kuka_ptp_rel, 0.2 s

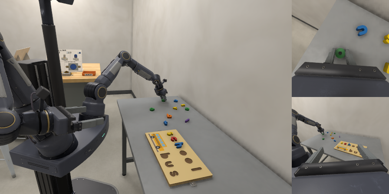R joints 25 -16 -22 131 56 86 50, 295 -224 294, 51 84 -18, 86 -52 4, 110. L joints 71 40 33 77 116 -34 43, 435 699 23, 29 40 -87, 81 -59 0, 32. Torso joints 505. Base. Camera 581 -654 558, -21 91 -36, 97 24 5

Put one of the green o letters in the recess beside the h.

L: PTP_REL {A1 0.41, A2 -1.07, A3 0.89, A4 0.08, A5 1.08, A6 -0.99, A7 -1.03}
L: GRIP(0.0)
